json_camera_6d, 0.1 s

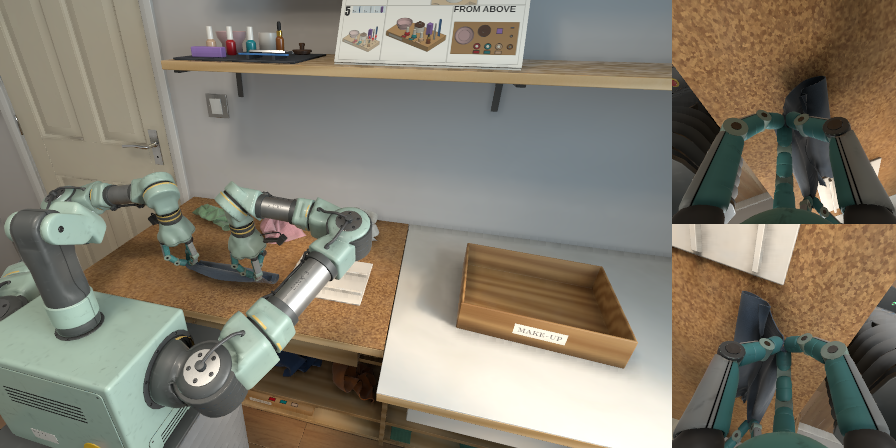R -220 135 999, 4 79 61, -47 56 -69, 2, tips 0 -10 144, 8 4 143, -7 4 143. L -420 104 1050, 4 79 62, 3 -62 79, 2, tips 0 10 144, 7 -4 143, -8 -4 143. Base. Camera 666, 1 -88 -47
{"right": {"position": [-0.220, 0.135, 0.999], "rotation": [0.883, 0.258, -0.392, -0.467, 0.558, -0.686], "gripper": 0.002, "thumb": [0.000, -0.010, 0.144], "index": [0.008, 0.004, 0.143], "middle": [-0.007, 0.004, 0.143]}, "left": {"position": [-0.420, 0.104, 1.050], "rotation": [-0.999, 0.014, 0.048, 0.029, -0.618, 0.786], "gripper": 0.002, "thumb": [0.000, 0.010, 0.144], "index": [0.007, -0.004, 0.143], "middle": [-0.008, -0.004, 0.143]}, "base": [0.000, 0.000, 0.000]}

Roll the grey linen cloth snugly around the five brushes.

{"right": {"position": [-0.220, 0.135, 0.999], "rotation": [0.883, 0.258, -0.392, -0.467, 0.558, -0.686], "gripper": 0.000, "thumb": [0.000, -0.001, 0.139], "index": [-0.003, -0.002, 0.136], "middle": [0.004, -0.002, 0.136]}, "left": {"position": [-0.421, 0.105, 1.050], "rotation": [-0.999, 0.014, 0.048, 0.029, -0.618, 0.786], "gripper": 0.000, "thumb": [0.000, 0.001, 0.139], "index": [-0.005, 0.003, 0.136], "middle": [0.005, 0.003, 0.135]}, "base": [0.000, 0.000, 0.000]}
